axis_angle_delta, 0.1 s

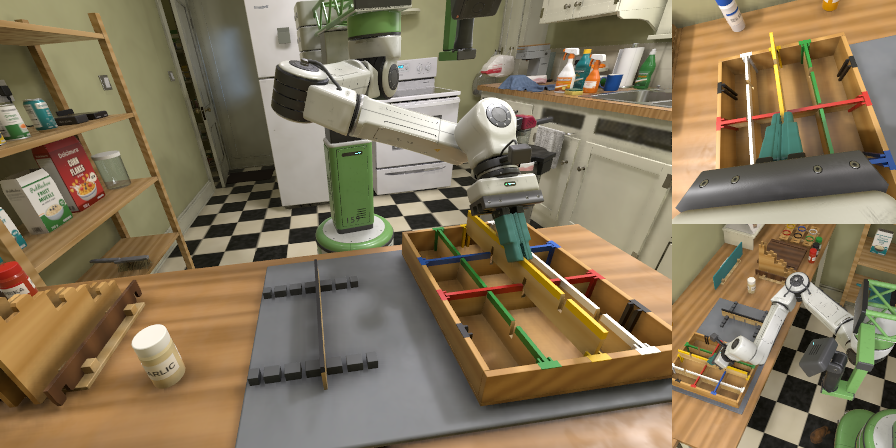R 905 42 955, 66 -7 -75, -11 -99 0, 4. Base. Camera 1243 -296 1247, -87 14 -47, 20 98 -8

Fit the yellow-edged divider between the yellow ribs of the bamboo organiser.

position: 0.0 0.0 -1.3; gripper: 0.0
